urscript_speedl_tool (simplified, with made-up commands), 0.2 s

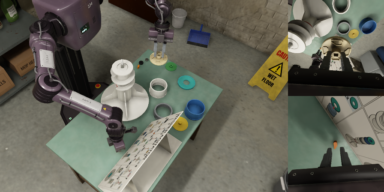R -106 1158 497, 0 100 0, 38 0 -92, 22. L 90 813 822, -4 94 -34, 99 0 -13, 25. Base. Camera 1915, 2 82 58, 100 -2 0

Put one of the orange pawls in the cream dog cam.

right: speedl(in_tool([-0.002, -0.001, -0.001, 0.00, 0.00, 0.00]), a=5)
right: rq_move(204)
left: speedl(in_tool([-0.092, -0.246, -0.076, 0.31, 0.00, 0.83]), a=5)
left: rq_move(219)
set_base([0.000, 0.000, 0.00])
